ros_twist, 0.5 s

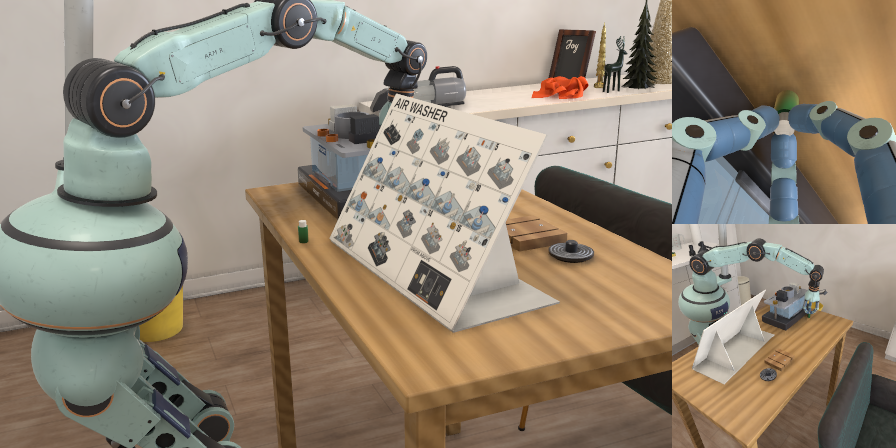R 584 261 47, -13 3 -99, 51 -85 -9, 9, tips 0 -13 146, 12 6 146, -10 6 146. Base. Camera -34 -1283 496, 28 90 -34, 95 -31 -4

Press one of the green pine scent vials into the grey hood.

twist: {linear: {x: 0.006, y: 0.000, z: 0.043}, angular: {x: 0.01, y: 0.01, z: 0.03}}
gripper: {position: 0.011}
thumb: {thumb_x: 0.000, thumb_y: 0.012, thumb_z: -0.009}
index: {index_x: -0.013, index_y: -0.007, index_z: -0.013}
middle: {middle_x: 0.012, middle_y: -0.008, middle_z: -0.012}
cmd_vel: {linear: {x: 0.000, y: 0.000}, angular: {z: 0.000}}
